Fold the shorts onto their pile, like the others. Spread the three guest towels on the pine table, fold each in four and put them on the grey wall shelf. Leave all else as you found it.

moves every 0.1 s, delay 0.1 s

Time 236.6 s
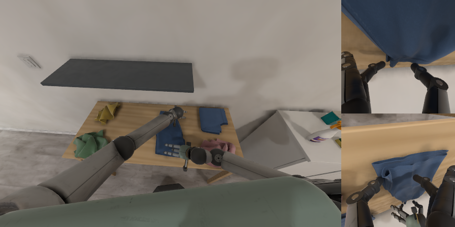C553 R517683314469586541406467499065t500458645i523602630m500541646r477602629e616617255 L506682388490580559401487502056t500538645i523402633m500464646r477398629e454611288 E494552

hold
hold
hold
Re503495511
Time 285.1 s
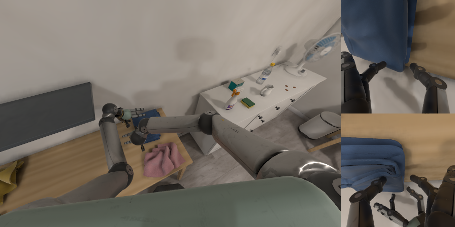C553 R448675338474582551411500454051t500465645i523603629m500534647r477598633e544598311 L432675369523590537414537466051t500535645i523401633m500467647r477398630e454628266 E494552

R498498498 L498498498
R498498498r500502498
L500499499i500496496
R501499499
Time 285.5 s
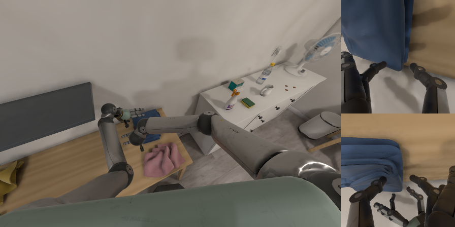C553 R447675338474582551411500454050t500465645i523602629m500533647r477596635e543598311 L431675368523590537414537466051t500535645i523401633m500467647r477398629e454628266 E494552

Rr500504497
Li500496496
hold
Rr500504496 L502498499
R502498499r500504496 Li500496496
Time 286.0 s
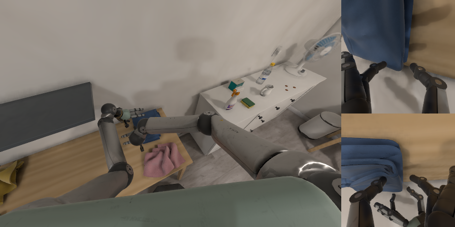C553 R447675338474582551411500454050t500465645i523602629m500533647r477599633e543598311 L431675368523590537413537466051t500535645i523402633m500467647r477398629e454628266 E494552

hold
hold
hold
R503495499e501496503 L503495499500500501500i500494494
